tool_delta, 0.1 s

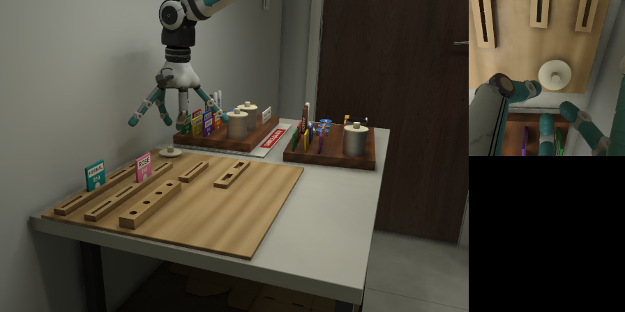R -138 277 1054, -5 100 2, -37 -3 93, 32, tips 0 -24 147, 113 -37 129, 14 19 147, -14 19 147, -113 -36 130. Base. Camera 1174, 0 33 95, 100 -1 0

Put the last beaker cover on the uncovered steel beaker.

R516507529499501502501t500500500i500500500m500500500r500500500l500500500 B500500500
